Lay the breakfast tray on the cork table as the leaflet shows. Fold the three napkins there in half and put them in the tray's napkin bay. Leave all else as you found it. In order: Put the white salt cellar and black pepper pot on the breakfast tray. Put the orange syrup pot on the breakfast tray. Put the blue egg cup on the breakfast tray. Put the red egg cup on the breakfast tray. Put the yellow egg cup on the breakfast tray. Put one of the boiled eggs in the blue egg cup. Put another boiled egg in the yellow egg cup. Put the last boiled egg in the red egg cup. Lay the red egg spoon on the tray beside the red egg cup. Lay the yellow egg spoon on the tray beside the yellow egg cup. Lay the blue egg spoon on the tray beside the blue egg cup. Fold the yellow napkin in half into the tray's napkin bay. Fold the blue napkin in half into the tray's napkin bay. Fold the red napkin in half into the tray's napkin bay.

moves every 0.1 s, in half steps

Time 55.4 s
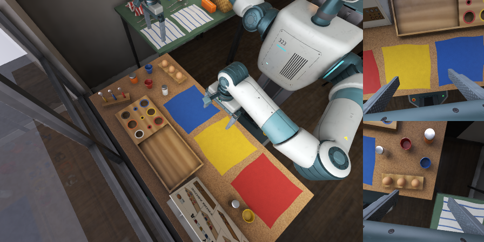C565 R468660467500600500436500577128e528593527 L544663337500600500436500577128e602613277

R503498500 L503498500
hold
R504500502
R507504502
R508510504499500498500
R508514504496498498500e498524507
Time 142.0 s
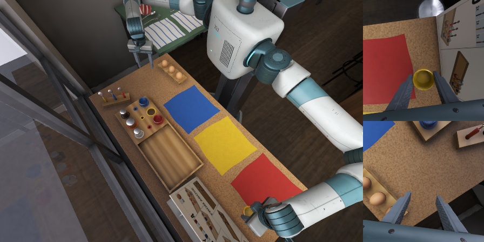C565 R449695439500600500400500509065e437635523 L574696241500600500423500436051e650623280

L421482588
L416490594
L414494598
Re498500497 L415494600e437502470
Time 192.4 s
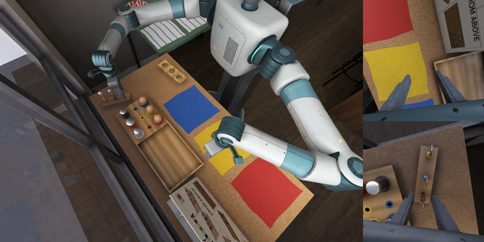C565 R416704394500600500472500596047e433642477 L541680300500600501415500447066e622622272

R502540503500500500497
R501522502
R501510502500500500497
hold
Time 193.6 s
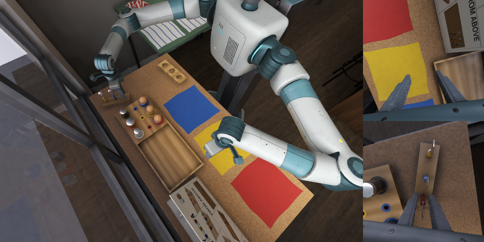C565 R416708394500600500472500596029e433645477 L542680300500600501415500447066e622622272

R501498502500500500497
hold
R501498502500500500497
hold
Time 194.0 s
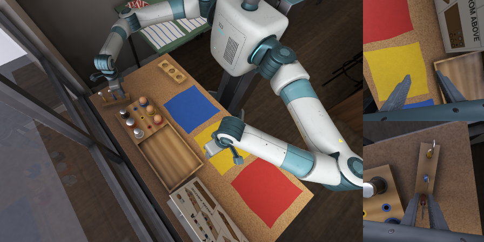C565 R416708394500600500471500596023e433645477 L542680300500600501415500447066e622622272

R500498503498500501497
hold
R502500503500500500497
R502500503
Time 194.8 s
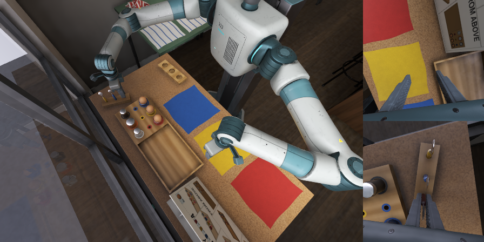C565 R416708394500600500472500596011e433645477 L542680300500600501415500447066e622622272

R501498502500500500497
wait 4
R500494503
R500488503
R501478504
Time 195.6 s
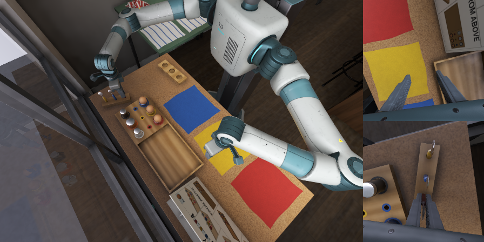C565 R416707394500600500472500596011e433645477 L541680300500600501415500447066e622622272

R502470503e496478498
R502458503e495472496
R501446502500504500500
R501430502500508500500
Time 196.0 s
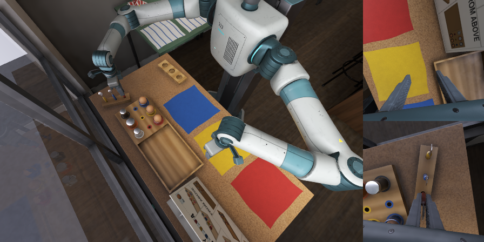C565 R416703394500600500472500596011e433641477 L541680300500600501415500447066e622622272

R503420500500514500500
R510416490500518500500
R521422479499524498500
R532442466500530500500
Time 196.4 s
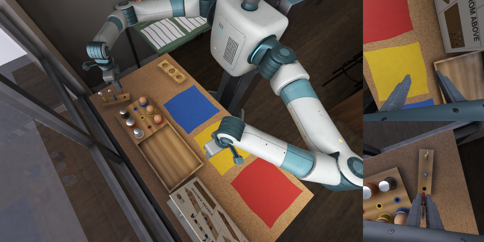C565 R417688393500600500481500598011e432635475 L541680300500600501415500447066e622622272

R541466458500538500500
R550484447500542500500e504488449
R557492439500544500500e505476444
R562496433500544500500e507476437
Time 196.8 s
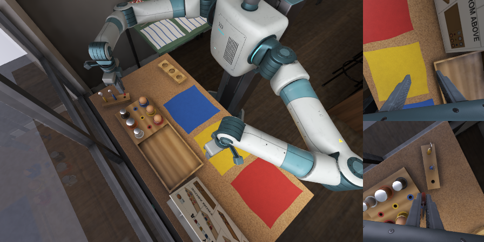C565 R425684384500600500504500600011e432632467 L541680300500600501415500447066e622622272

R563498431500544500500e511488432
R565498430499544498500e514500429
R563498431499544498500e515500428
R563498431497544500500
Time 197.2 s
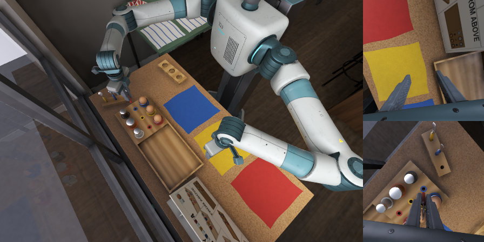C565 R435684372500600500530500596011e434630456 L542680300500600501415500447066e622621272

R563498431498544501500
R565496430498544501500
R565496430500544500500
R565498430499544498500
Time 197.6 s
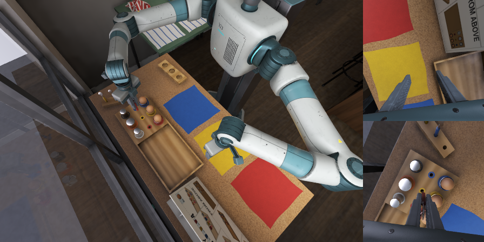C565 R446684360500600500553500585011e438630443 L542680300500600501415500447066e622622272

R562498433497544500500
R555502440498542501500
R545508450498540501500
R536528462500528500500
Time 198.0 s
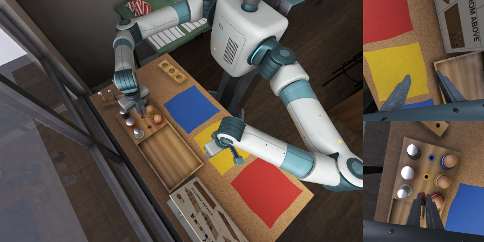C565 R455684349500600500572500569011e443631432 L542680300500600501415500447066e622622272

R528548471
R519560483
R510560493e510532490
R503552498e506528498
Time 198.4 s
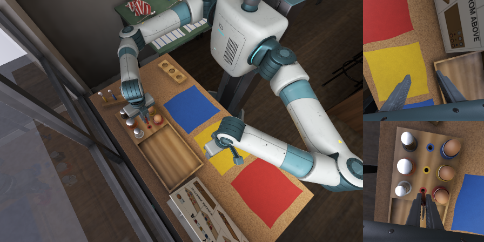C565 R459693345500600500577500564011e445636428 L541680300500600501415500447066e622622272

R501542502e504522499
R502530503e503518500
R500518503
hold
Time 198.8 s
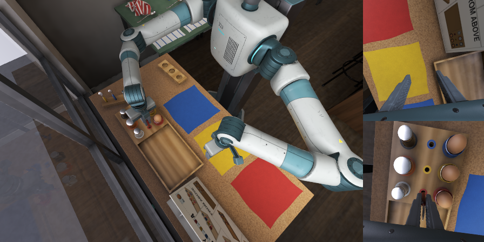C565 R459700345500600500577500564011e446639428 L542680300500600501415500447066e622622272

R500502503
hold
hold
R501502502
R503504500
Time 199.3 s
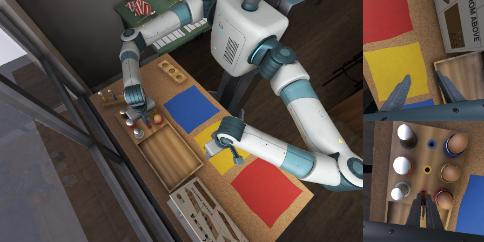C565 R459700345500600500577500564011e446640429 L542680300500600501415500447066e622622272

R503508500
R501508502
R502510503
R502510503
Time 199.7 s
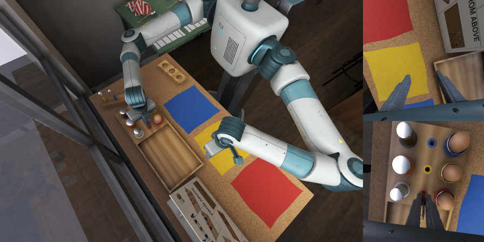C565 R459702344500600500577500564011e446641428 L542680300500600501415500447066e622622272

R502512503
R500514503
R500516503
R500518503
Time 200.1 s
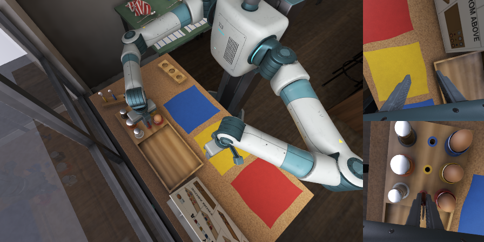C565 R459705344500600500577500564011e446642429 L542680300500600501415500447066e622622272

R500516503
R500514503
R501510502
R501508502
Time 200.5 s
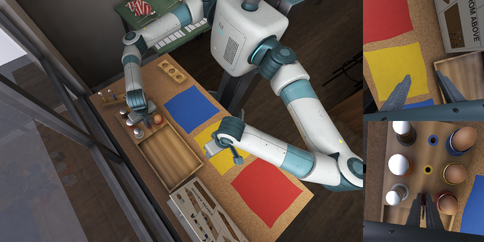C565 R459708344500600500577500564011e446644429 L542680300500600501415500447066e622622272

hold
hold
hold
R501498504500502500515
hold
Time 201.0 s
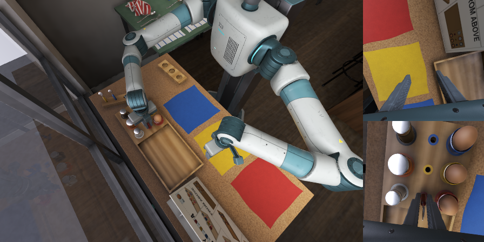C565 R459708344500600500577500564026e446644429 L542680300500600501415500447066e622622272

hold
R501498502
hold
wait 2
R500496503
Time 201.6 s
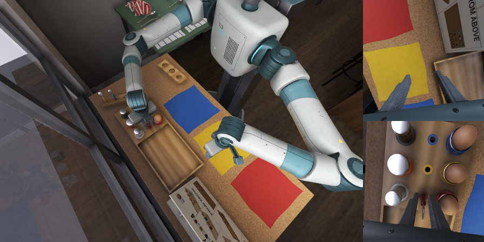C565 R459708344500600500577500564026e446644429 L542680300500600501415500447066e622622272

R500490503
R500482503
R502474503
R502466503498498501500
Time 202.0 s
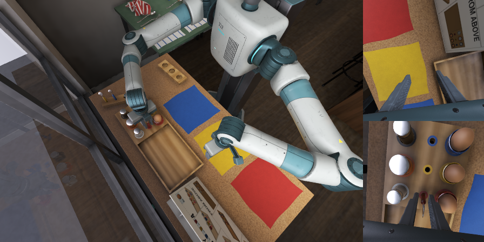C565 R459705344500600500577500564026e446643429 L542680300500600501415500447066e622622272

R502458503
R500448503
R500440503e496460495
R500428503e498458491
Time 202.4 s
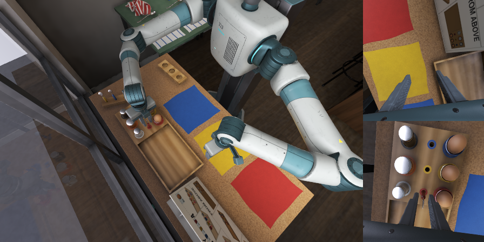C565 R459698344500600499577501564026e445639429 L542680300500600501415500447066e622622272

R499420506e496452495
R490418510500498500500
R478422517502494499500
R462444526502484499500
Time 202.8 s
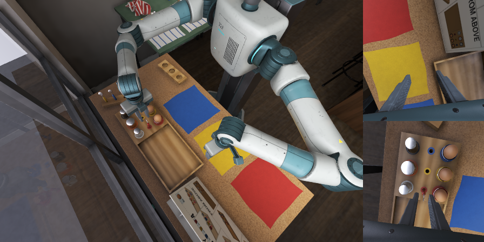C565 R457685345499600499576501565026e444631429 L542680300500600501415500447066e622622272

R448468534500472500500
R431488545500462500500
R420494551500458500500
R414498556500456500500
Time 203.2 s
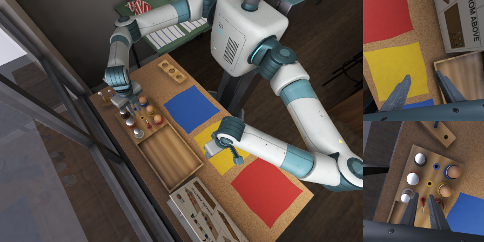C565 R445682353500600500560500580026e441629436 L541680300500600501415500447066e622622272

R413498557500456500500
R410498556500456500500e480492553
R410498556500458500500e482488549
R410498556500458500500
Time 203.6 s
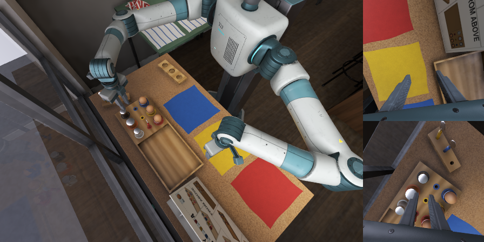C565 R430682362500600499538500593026e437628445 L542680300500600501415500447066e622621272

R411498558501456502500
R411498558500456503500
R411498558500456503500
R413498557498456501500
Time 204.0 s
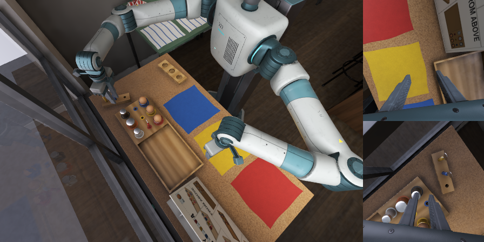C565 R415682371500600500513500599026e435627453 L542680300500600501415500447066e622622272

R410498556500456500500
R410498556500456500500
R411498555501458502500
R419498552500458503500
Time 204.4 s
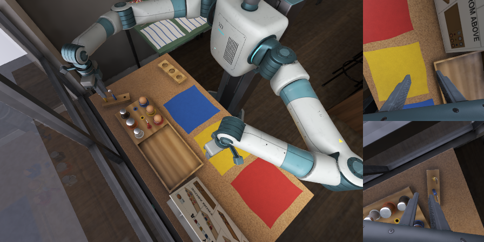C565 R400682380501600500488500599026e434626457 L541680300500600501415500447066e622622272

R430502546500458503500
R444524538500468503500e498500507
R457548530e500516503
R473570518
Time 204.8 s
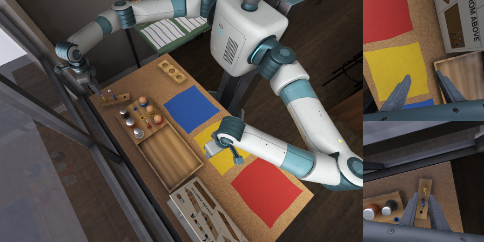C565 R391687386500600499471500596026e433626460 L542680300499600501415500447066e622622272

R487578510500498500500
R498576504
R500570503
R501560502
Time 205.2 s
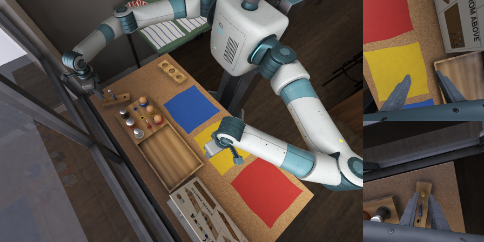C565 R389699386500600500471500596026e434633460 L542680300500600501415500447066e622621272

R501550502
R501542502
R500532503
R501522504
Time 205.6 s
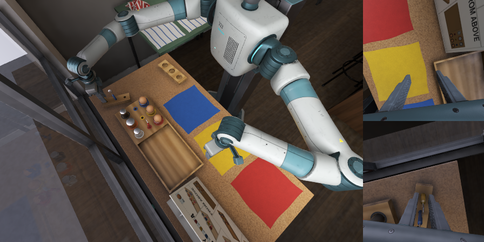C565 R389706386500600500471500596026e434637459 L542680300500600501415500447066e622621272

R502514503
hold
R501502502
hold
hold
